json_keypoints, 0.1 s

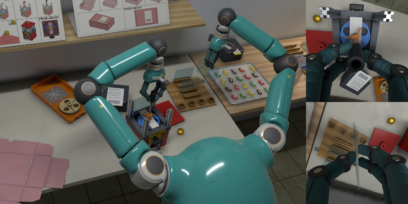R 535 -228 293, -3 6 -100, -52 85 7, 0, tips 0 -8 145, 12 7 146, -12 7 146. L 431 90 270, -8 0 -100, -21 98 2, 7, tips 0 14 145, 12 -15 146, -12 -7 146. Base. Camera -531 587 1318, 63 -33 -70, -36 -93 12
{"right": {"points": [538.9, -235.1, 412.6, 540.0, -236.6, 292.1, 529.6, -219.5, 293.5], "thumb": [0.0, -7.6, 145.2], "index": [11.5, 7.3, 146.3], "middle": [-11.5, 6.8, 146.3]}, "left": {"points": [440.5, 89.8, 389.9, 428.1, 103.1, 270.6, 433.8, 76.5, 270.1], "thumb": [0.0, 13.6, 145.2], "index": [11.5, -14.9, 146.5], "middle": [-11.5, -6.5, 146.4]}, "base": [0.0, 0.0, 0.000]}

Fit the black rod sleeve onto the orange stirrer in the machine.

{"right": {"points": [538.7, -235.1, 413.0, 539.8, -236.6, 292.6, 529.5, -219.5, 294.0], "thumb": [0.0, 7.4, 138.1], "index": [11.5, -4.1, 140.9], "middle": [-11.5, -7.0, 139.5]}, "left": {"points": [440.0, 90.6, 381.9, 428.2, 100.4, 262.5, 432.4, 80.8, 262.2], "thumb": [0.0, 3.6, 141.3], "index": [11.5, -1.0, 140.6], "middle": [-11.5, -4.4, 145.8]}, "base": [0.0, 0.2, 0.000]}
